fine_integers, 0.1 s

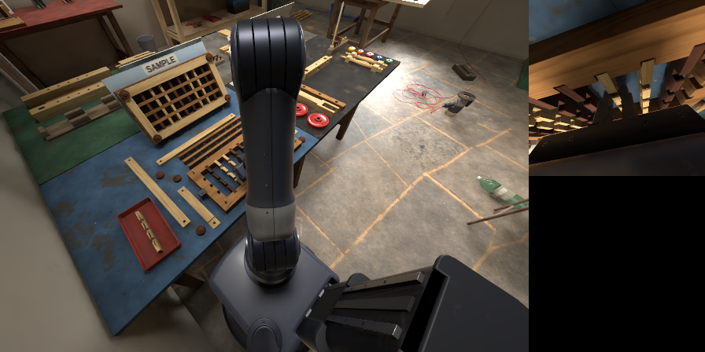R 380 -169 25, 54 1 -84, -2 100 0, 15. Base. Head -46 56. Camera -10 101 664, 39 -41 -83, -72 -69 0
38007,-16940,2477,-289,25672,48,1529,0,0,0,-8094,9706

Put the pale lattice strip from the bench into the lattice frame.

38033,-16945,2548,-295,25674,53,2297,-3,-2,1,-8101,9706
